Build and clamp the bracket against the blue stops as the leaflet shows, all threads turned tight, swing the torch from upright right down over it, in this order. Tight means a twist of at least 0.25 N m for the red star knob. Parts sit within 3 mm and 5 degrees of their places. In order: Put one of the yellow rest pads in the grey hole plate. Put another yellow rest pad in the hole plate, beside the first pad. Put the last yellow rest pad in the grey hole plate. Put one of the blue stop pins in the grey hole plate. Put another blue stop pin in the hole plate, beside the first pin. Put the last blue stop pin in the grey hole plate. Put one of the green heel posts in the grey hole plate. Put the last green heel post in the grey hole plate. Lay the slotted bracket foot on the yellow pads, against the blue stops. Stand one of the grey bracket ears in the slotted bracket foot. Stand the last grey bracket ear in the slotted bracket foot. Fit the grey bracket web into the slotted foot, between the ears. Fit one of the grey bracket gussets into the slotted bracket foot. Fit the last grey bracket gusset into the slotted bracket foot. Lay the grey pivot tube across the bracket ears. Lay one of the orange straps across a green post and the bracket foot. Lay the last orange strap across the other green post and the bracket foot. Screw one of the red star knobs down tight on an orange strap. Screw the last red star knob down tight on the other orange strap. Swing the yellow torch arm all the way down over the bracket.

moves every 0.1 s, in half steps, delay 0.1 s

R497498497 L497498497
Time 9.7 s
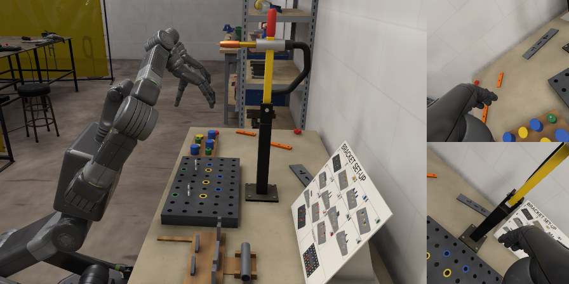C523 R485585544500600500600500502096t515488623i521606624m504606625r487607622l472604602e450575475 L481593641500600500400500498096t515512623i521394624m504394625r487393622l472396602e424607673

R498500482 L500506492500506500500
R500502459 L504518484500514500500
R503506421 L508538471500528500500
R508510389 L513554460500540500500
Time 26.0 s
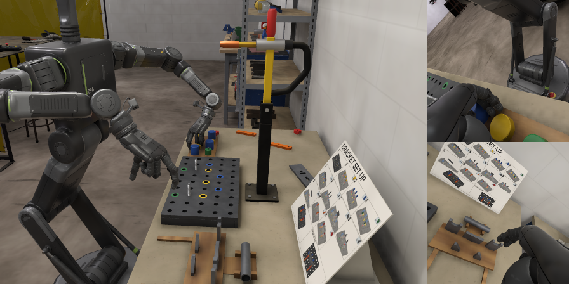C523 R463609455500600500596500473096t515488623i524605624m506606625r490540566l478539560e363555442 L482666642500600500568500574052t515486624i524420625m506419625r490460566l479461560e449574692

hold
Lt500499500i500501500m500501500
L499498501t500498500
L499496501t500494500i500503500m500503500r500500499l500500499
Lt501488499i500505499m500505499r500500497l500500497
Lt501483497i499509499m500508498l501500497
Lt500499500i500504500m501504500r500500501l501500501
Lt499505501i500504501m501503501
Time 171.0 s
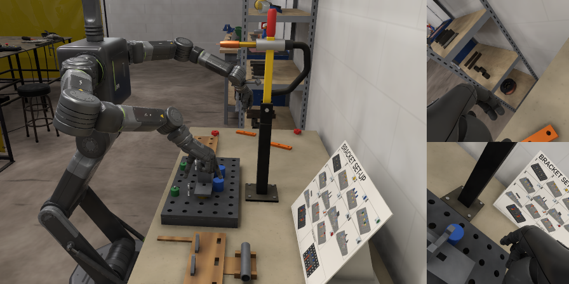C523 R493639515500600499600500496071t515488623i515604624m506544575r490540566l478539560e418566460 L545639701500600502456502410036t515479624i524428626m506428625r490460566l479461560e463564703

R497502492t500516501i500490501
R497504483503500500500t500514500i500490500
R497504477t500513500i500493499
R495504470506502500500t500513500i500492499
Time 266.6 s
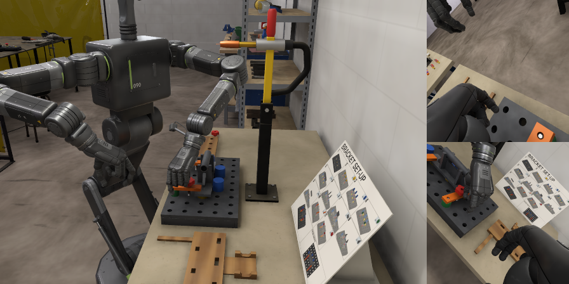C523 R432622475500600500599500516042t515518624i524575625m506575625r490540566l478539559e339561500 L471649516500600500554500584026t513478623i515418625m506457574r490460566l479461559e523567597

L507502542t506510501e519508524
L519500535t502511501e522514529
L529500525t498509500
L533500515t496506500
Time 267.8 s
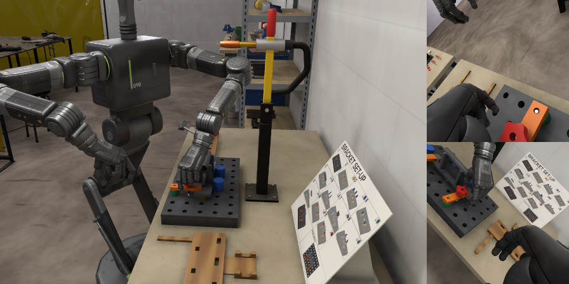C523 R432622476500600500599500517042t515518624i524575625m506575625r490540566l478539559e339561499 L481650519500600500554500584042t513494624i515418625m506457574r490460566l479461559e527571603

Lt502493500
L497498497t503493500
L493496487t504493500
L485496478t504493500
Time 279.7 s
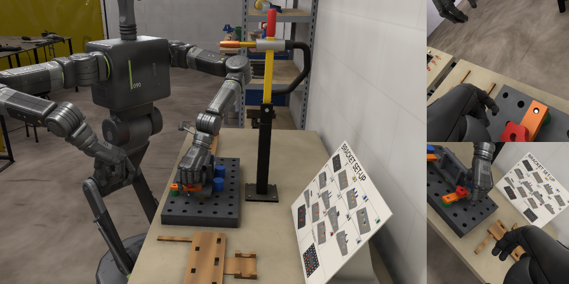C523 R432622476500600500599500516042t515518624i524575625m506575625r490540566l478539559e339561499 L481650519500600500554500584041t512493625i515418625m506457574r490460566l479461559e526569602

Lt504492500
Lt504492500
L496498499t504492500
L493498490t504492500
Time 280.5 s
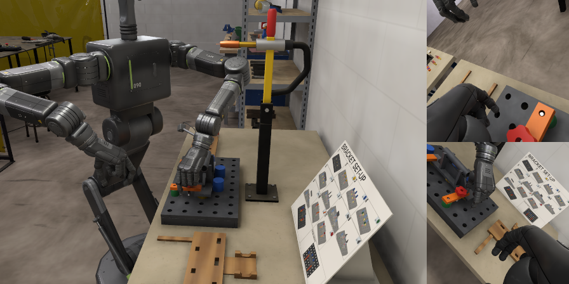C523 R432622476500600500599500517042t515518624i524575625m506575625r490540566l478539559e339561500 L479650515500600500554500584035t513488624i515418625m506457574r490460566l479461559e524571599

L459498505e484484479
L464498521t507500501
L473500529t505504501
L488500536t502506501
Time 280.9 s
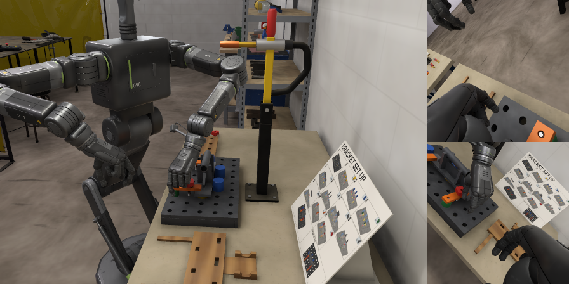C523 R432622475500600500599500516042t515518624i524575625m506575625r490540566l478539559e339561500 L473650515500600500554500584026t517479623i515418625m506457574r490460566l479461559e522568596

L498500537t500508501e515500517
L512500536t499509500e521512525
L519498532t497510500e522514529
L516492529t496510500
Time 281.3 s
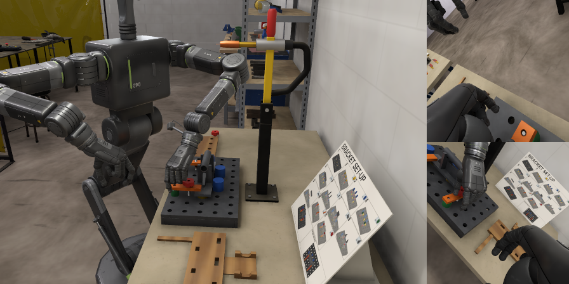C523 R432622476500600500599500517042t515518624i524575625m506575625r490540566l478539559e339561499 L471650521500600500554500584030t520482624i515418625m506457574r490460566l479461559e524567599

L504480525t495508500
L496474516t496504500
L497472509500498500500t498497500i500502500
L504480504503476500500t499494500i500505500e507512513
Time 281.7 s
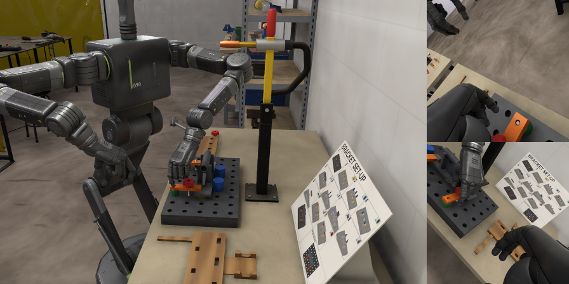C523 R432622476500600500599500517042t515518624i524575625m506575625r490540566l478539559e339561499 L473647526500600500553500584040t516492624i515418625m506457574r490460566l479461559e528566604

L511488505501450501500e512554528
L520498508500428500500t500495500e509580534
L527498506499416499500t500498500i500502500e501572523
L530496503499406499500t501494500i501507500m500500498r500500498l500500499e487556502
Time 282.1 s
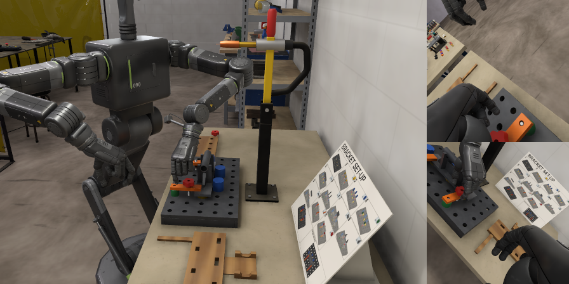C523 R432622476500600500599500516042t515518624i524575625m506575625r490540566l478539559e339561499 L475645527500600501524499597031t515486624i515422625m506457574r490460566l479461559e530577609

L527498503499400499500t500498500i501500500m500500499r500501500l500500501
L524502504499410499500t500499500i500499500m500500501
L514512502500442500500m500500501r500500501l500500501
L506522503
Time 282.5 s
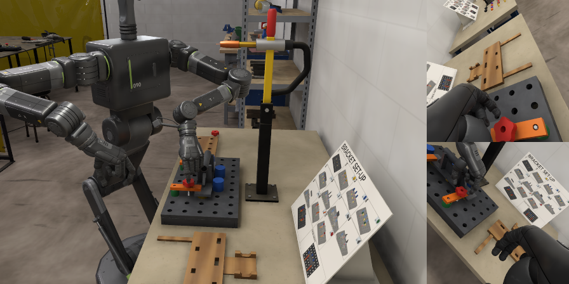C523 R432622476500600500599500517042t515518624i524575625m506575625r490540566l478539559e339561499 L480645527500600500470500595027t515483624i516424625m506457574r490460566l479461560e527584608

L502526504501496499500
L502522504
L500510503
hold
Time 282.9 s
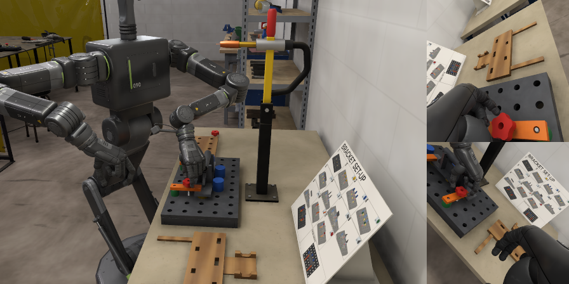C523 R432622476500600500599500516042t515518624i524575625m506575625r490540566l478539559e339561499 L481649527500600500460500592029t515484624i515423625m506457574r490460566l478461560e525588607

hold
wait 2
L499498501499498499500
L499498501499482499500e488504486
L499498501499466501500
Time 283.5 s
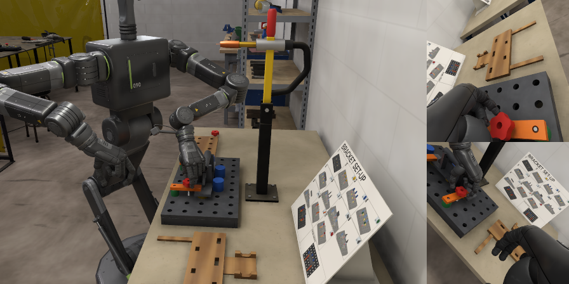C523 R432622476500600500599500517042t515518624i524575625m506575625r490540566l478539559e339561499 L481650527500600500460500591029t515484624i515423625m506457574r490460566l478461560e525588607

L499498501499470501500
L500498503500484500500
hold
L501498501t500497500i500503500
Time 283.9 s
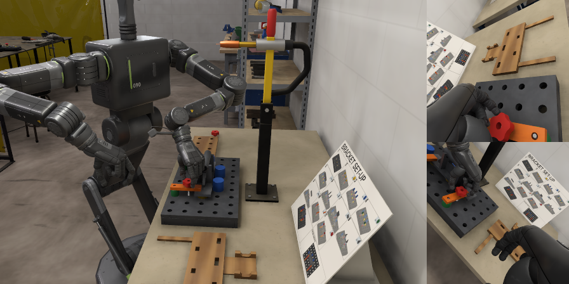C523 R432622476500600500599500517042t515518624i524575625m506575625r490540566l478539559e339561499 L480650527500600500445500584029t515484624i515423625m506457574r490460566l478461560e522590605

Lt500495500i500505500
Lt500495500i500505500
Lt500496500i500505500
L500498503t500496500i500505500
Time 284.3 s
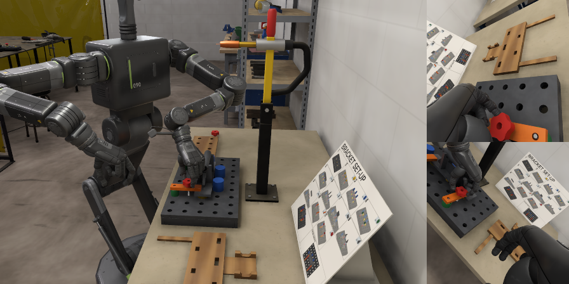C523 R432622476500600500599500517042t515518624i524575625m506575625r490540566l478539559e339561499 L480650527500600500445500583023t515480624i515427626m506457574r490460566l478461560e522590605

Lt500496500i500501500
Lt500499500i500502500
Lt500491498i501512497m500500499r500500498l501500499
Lt501482495i502522494m500500497r500500497l501500497
Lt502476493i504527491
L500498503500504500500m500500497r500500497
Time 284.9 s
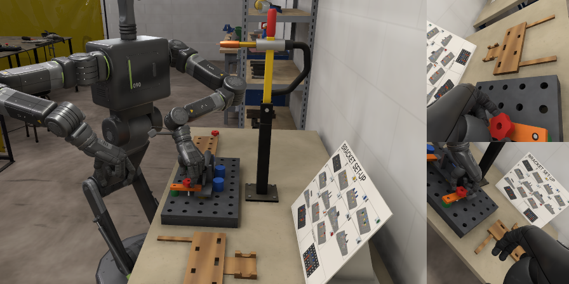C523 R432622476500600500599500517042t515518624i524575625m506575625r490540566l478539559e339561499 L480650527500600500445500584018t515476624i515429625m506457572r490460564l479461558e522590605

L500498503500524500500t502475493i504527492m500500497r500500497l501500497
L500498503500548500500m500500497e525476521
L500498503500562500500m500500497r500500497
L500498503500566500500m500500497r500500497l500500498
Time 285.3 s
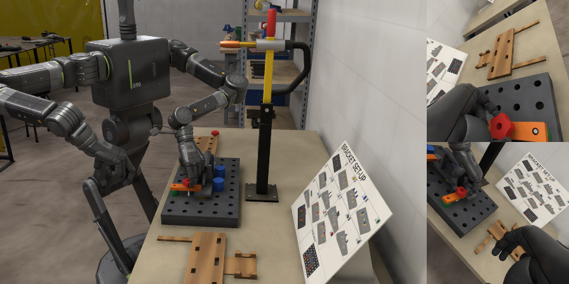C523 R432622476500600500599500517042t515518624i524575625m506575625r490540566l478539559e339561499 L480650527501600500467500594018t516476624i514430626m506457568r490460561l479461555e526586608

L500498503499566501500e527462520
L500498503499566501500m500500497r500499497l500500498
L500498503500566500500t499478493i504524492m500500497l500499498
L500498503501566501500t499476492i504526491
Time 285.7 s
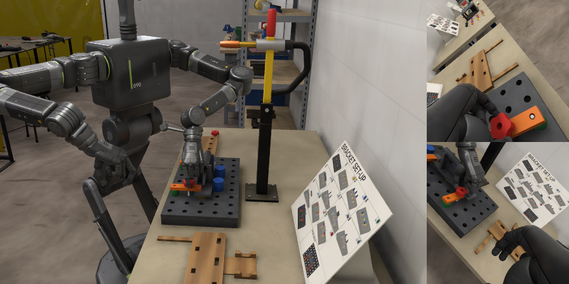C523 R432622476500600500599500517042t515518624i524575625m506575625r490540566l478539559e339561499 L481650527501600500509500600017t517476624i514430626m507456565r490460558l479460552e530579611

L500498503501566501500i505527491m500499498r500499499
L500498503500566500500r499499499l500499499
L500498503500564500500
L500498503499562501500
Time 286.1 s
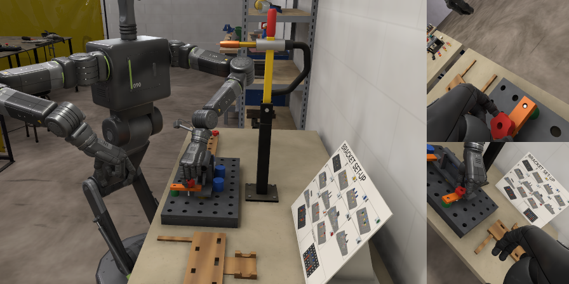C523 R432622476500600500599500516042t515518624i524575625m506575625r490540566l478539559e339561499 L481650527501600500545499590018t519475624i515430626m507456563r490459556l478459551e531571609

L497498503499546501500t494477493m500499500r500498499
hold
hold
hold
